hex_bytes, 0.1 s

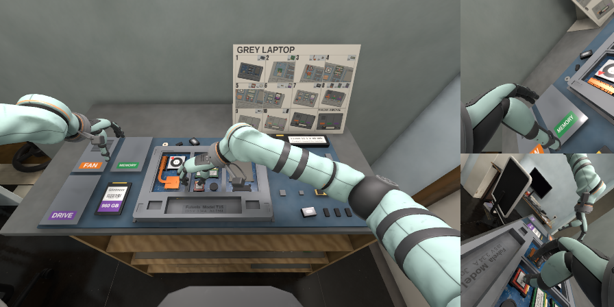R -103 470 288, -23 97 -1, -97 -23 1, 24, tips 13 21 105, 20 58 105, 5 58 105. L -332 413 372, 0 100 0, -2 0 -100, 76, tips 13 5 105, 20 -84 105, 5 -84 105. Base. Head 0 43. Camera 527, 0 77 64, 100 0 0

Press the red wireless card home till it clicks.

7F67F3824800800800B378008008008008008008008008008008008008008008000DD800800800800800800800800800800800800800800
